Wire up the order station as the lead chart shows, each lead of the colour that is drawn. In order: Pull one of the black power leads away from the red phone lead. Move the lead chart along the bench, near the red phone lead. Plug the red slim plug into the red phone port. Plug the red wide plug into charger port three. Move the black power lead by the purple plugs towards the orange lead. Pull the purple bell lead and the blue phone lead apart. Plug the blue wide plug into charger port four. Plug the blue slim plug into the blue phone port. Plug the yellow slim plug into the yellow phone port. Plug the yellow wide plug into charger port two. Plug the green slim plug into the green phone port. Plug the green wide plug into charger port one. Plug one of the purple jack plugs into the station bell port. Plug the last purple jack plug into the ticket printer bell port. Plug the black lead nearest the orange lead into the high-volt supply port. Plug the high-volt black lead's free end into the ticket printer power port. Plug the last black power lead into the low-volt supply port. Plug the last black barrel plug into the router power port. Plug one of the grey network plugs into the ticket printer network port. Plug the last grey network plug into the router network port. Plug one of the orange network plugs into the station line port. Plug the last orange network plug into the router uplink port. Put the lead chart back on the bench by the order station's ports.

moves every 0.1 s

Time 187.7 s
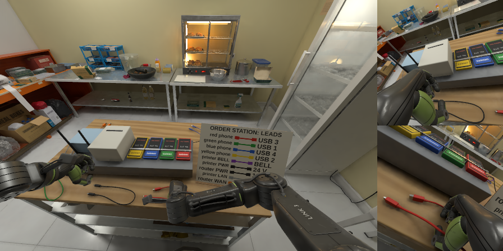C538 R479657313482598501505500600010t517529606i518565607m507544574r490540566l479540559e562599296 L411605312524597509536500407009t518470606i518435607m506456574r490460566l479461559e369535222 E504539

R501499498t499492502i499508501
R501499494
R501499490t500496501
Rt500499500i500500499
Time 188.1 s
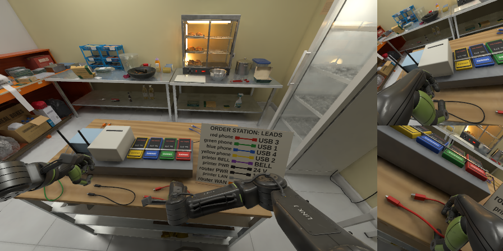C538 R480656311483598501505500600021t517522607i517572608m507544574r490540566l479540559e562599295 L411605311524597509536500407009t518470606i518435607m506456574r490460566l479461559e369535222 E504539

Rt500505498i501495498m500500499r500500499
Rt500509497i501491497m500500497r500500497l500500497 L501499499
R500499499t501510497i502491497
Rt501507498i501494498m500500497r500500497
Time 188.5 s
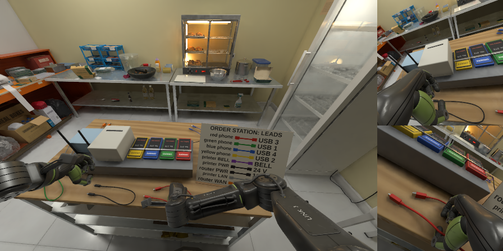C538 R480656310483599501505500600009t517530604i518564605m507544572r490540564l479540557e562599295 L411605311524597509536500407009t518470606i518435607m506456574r490460566l479461559e369535222 E504539

Rt500494502i499505503m500500503r500500502l500499502
Rr500500502
hold
Rr500500501l500500502
